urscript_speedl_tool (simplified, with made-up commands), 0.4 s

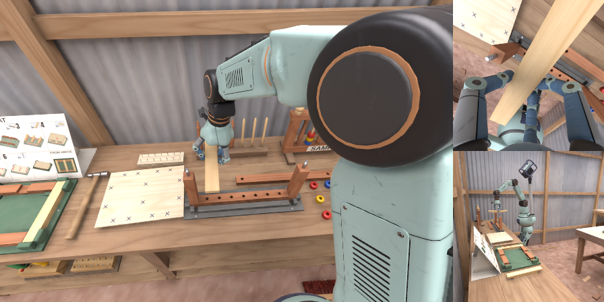R -39 484 410, -12 99 -2, 99 12 8, 34, tips 0 -35 146, 12 15 142, -13 15 142. Base. Head -5 48. Camera 1564, 0 74 67, 100 0 0

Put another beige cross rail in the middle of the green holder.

speedl(in_tool([0.000, 0.000, 0.000, 0.00, 0.00, 0.00]), a=5)
rq_move(220)
set_thumb([0.000, 0.000, 0.000])
set_index([-0.005, 0.004, 0.000])
set_middle([0.003, 0.004, 0.000])
set_base([0.000, 0.051, 0.000])
set_head([0.00, 0.00])
